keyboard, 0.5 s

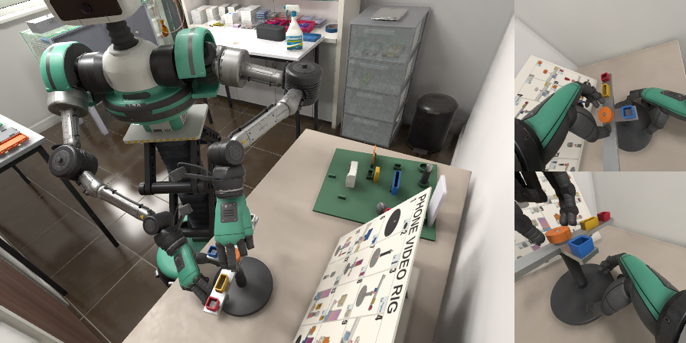R -172 691 355, 72 69 -4, 3 -9 -100, 72, tips 16 4 124, 24 90 126, 6 91 125, -10 40 66, -21 39 60. L -125 561 355, -1 100 -1, -2 1 100, 44, tips 15 -17 124, 24 -76 126, 6 -76 125, -10 -40 66, -22 -39 59. Base. Camera 721, -8 68 73, 99 12 0

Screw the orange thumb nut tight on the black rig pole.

R> z3 thumb -1 1 -1 L> f5 w1 x7 thumb 0 -4 0 index 0 5 0 middle 0 4 0
